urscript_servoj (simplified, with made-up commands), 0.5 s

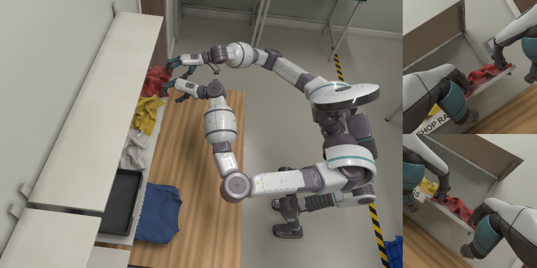R joints 99 57 -45 106 44 -51 35, 898 -288 1074, 58 12 -81, 79 17 59, 62, tips 21 17 153, 30 99 155, 5 99 154. L joints 122 19 -75 98 22 -77 70, 893 -130 1080, 57 -8 -82, -81 11 -58, 57, tips 21 -19 153, 30 -96 155, 6 -95 154. Torso joints 295. Base. Camera 713 890 2194, 1 -59 -81, -99 -10 7
right: servoj([1.7338, 0.9898, -0.7851, 1.8523, 0.7680, -0.8947, 0.6128])
right: rq_move(122)
right: set_thumb([0.021, 0.017, 0.153])
right: set_index([0.030, 0.099, 0.155])
right: set_middle([0.005, 0.099, 0.154])
left: servoj([2.1330, 0.3318, -1.3066, 1.7182, 0.3756, -1.3454, 1.2241])
left: rq_move(134)
left: set_thumb([0.021, -0.019, 0.153])
left: set_index([0.030, -0.096, 0.155])
left: set_middle([0.006, -0.095, 0.154])
set_torso([0.295])
set_base([0.000, 0.000, 0.0000])

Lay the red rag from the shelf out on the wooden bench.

right: servoj([1.7346, 0.9879, -0.7888, 1.8468, 0.7745, -0.8998, 0.6094])
right: rq_move(130)
right: set_thumb([0.022, 0.017, 0.153])
right: set_index([0.030, 0.098, 0.154])
right: set_middle([0.006, 0.094, 0.154])
left: servoj([2.1249, 0.3218, -1.3059, 1.6860, 0.3693, -1.3231, 1.2162])
left: rq_move(131)
left: set_thumb([0.022, -0.019, 0.153])
left: set_index([0.030, -0.097, 0.155])
left: set_middle([0.006, -0.097, 0.154])
set_base([0.000, 0.000, -0.0001])
